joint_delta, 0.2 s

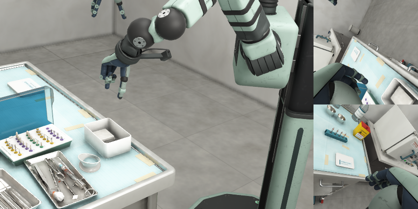R joints 144 -15 54 57 63 -35 -15, 559 58 1120, 0 0 -100, 100 0 0, 81, tips 13 -10 103, 18 89 104, 3 90 105, -11 90 102. L joints 152 16 -51 93 -65 -31 -55, 469 413 1019, 13 11 -98, -66 75 0, 36, tips 12 -6 105, 13 -72 106, 5 -37 62, -8 -34 55. Torso joints 649. Camera 267 1405 1474, 8 -89 -44, -99 -11 5

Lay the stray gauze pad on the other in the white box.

R500499500499500500500500 L499499500500501501499499t500500500i500501500m500500500r500500500
